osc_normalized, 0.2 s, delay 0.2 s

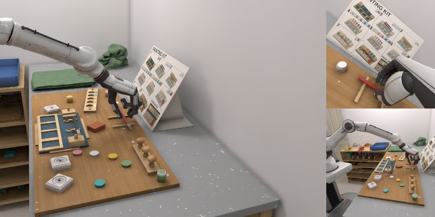R 789 411 856, 8 2 -100, 97 22 9, 22, tips 21 45 177, 34 88 178, 9 88 178, -14 57 94, -30 56 84. Base. Camera 755 -821 1416, 14 91 -40, 99 -14 4

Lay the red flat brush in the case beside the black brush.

[0.001, -0.001, -0.013, 0.000, 0.000, 0.000, 0.68, 0.000, 0.000, 0.000, 0.000, 0.000, 0.000, 0.000, 0.000, 0.000, 0.000, 0.000, 0.000, 0.000, 0.000, 0.000, 0.000, 0.000, 0.000]
